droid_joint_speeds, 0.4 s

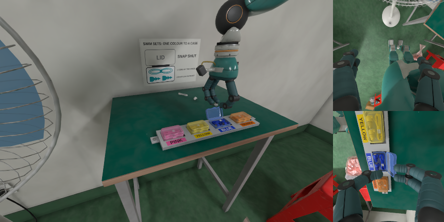R joints 77 105 -94 121 95 -61 57, 298 -428 60, -10 4 -99, 89 -45 -10, 21, tips 0 -20 129, 12 19 131, -12 18 130. L joints 152 79 -109 138 -50 76 -15, 259 170 317, 0 0 -100, 0 -100 0, 126, tips 0 75 145, 12 -74 147, -12 -74 147. Torso joints 473. Base. Head -45 31. Camera 171 -64 248, 61 -61 -51, -71 -71 0

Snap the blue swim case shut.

[0.06, -0.19, -0.22, -0.22, -0.02, 0.14, -0.05, 0.83, 0.000, 0.000, 0.000, 0.000, 0.000, 0.000, 0.000, 0.000, 0.000, -0.03, -0.01, -0.02, 0.00, -0.01, -0.02, -0.01, 0.00, 0.000, 0.000, 0.000, 0.000, 0.000, 0.000, 0.000, 0.000, 0.000, 0.005, 0.000, 0.000, 0.000, 0.00, 0.00]
